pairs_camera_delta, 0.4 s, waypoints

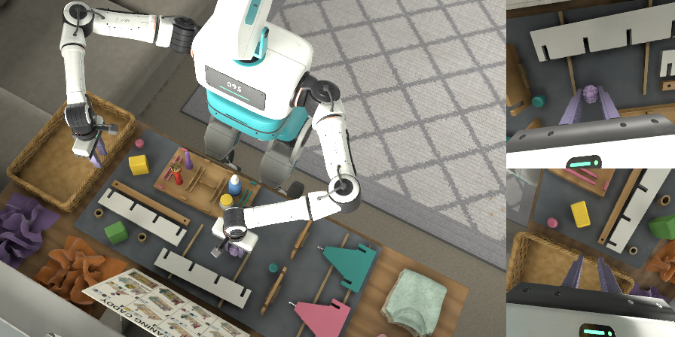R -492 -33 1628, -3 45 89, -21 87 -44, 34. L -56 257 1595, -3 45 89, -89 -42 18, 35. Base. Camera 1583, 3 -45 -89

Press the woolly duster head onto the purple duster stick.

L: position x=-50 y=-121 z=-32 rotation rx=+0.1 ry=-0.1 rz=+0.0 grip=-12 | base forward=+0 left=+0 turn_left=+0.0
